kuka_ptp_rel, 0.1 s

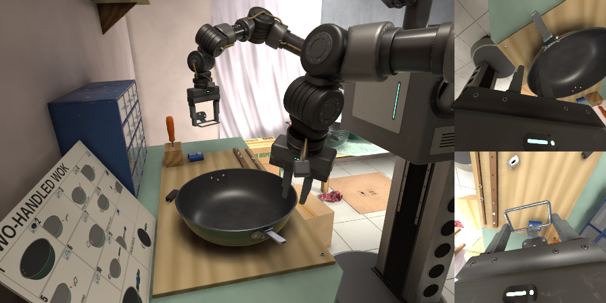R joints 123 21 -131 77 -70 36 -155, 613 -276 210, 0 0 -100, 90 44 0, 85. L joints 115 45 -107 114 -70 22 31, 486 249 174, 0 -25 -97, 76 -63 16, 26. Torso joints 598. Base. Camera 701 727 475, -15 -92 -36, -98 18 -5

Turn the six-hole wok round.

R: GRIP(75.1)
L: PTP_REL {A1 -0.32, A2 -0.95, A3 -0.40, A4 -2.30, A5 0.19, A6 0.41, A7 -5.22}
